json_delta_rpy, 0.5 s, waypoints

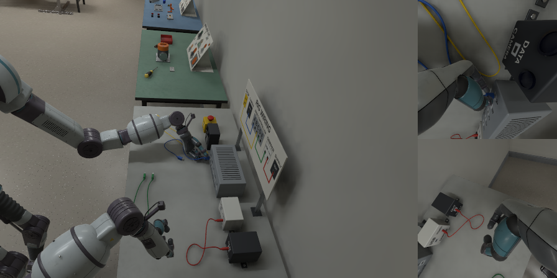R 792 -98 970, 22 70 -67, 42 -69 -58, 8, tips 24 38 133, 26 79 136, 9 54 92. L 880 456 845, 83 -54 -13, 13 -3 99, 0, tips 22 -44 153, 24 -77 154, 9 -53 92. Base. Camera 858 -610 1885, 2 76 -65, 99 9 14

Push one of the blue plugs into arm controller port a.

{"right": {"position": {"x": 0.7, "y": 0.6, "z": -0.6}, "thumb": {"thumb_x": 0.1, "thumb_y": -0.3, "thumb_z": 0.0}, "index": {"index_x": 0.7, "index_y": 0.3, "index_z": 0.0}, "middle": {"middle_x": 0.0, "middle_y": 0.0, "middle_z": 0.1}}, "left": {"position": {"x": -0.7, "y": 1.6, "z": -4.0}, "rotation": {"roll": -0.1, "pitch": -0.4, "yaw": -0.1}, "thumb": {"thumb_x": 2.1, "thumb_y": -21.0, "thumb_z": -7.4}, "index": {"index_x": 3.1, "index_y": 19.7, "index_z": -6.2}, "middle": {"middle_x": 0.1, "middle_y": -0.2, "middle_z": -5.7}}}
